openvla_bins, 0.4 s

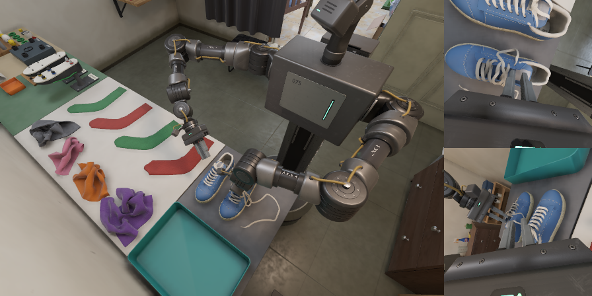R -70 32 867, 44 90 0, -75 37 55, 14. L 81 144 866, 5 25 97, 54 -82 19, 12. Base. Camera 920, -4 -56 -83

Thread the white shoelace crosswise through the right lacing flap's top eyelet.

128 128 128 128 128 128 32 135 135 137 124 132 127 52 128 128 128
